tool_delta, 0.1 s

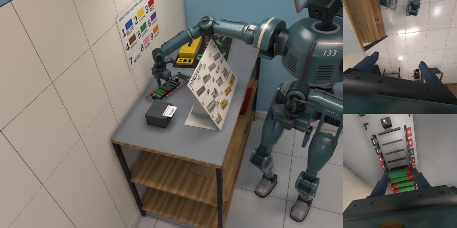R -172 1003 1325, 0 100 0, 74 0 -68, 64. L 327 821 706, 0 100 0, 75 0 -66, 110. Base. Camera 1044, -9 68 73, 99 13 0

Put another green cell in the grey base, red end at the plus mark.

R500499503500500500494 L500500500 B500500500
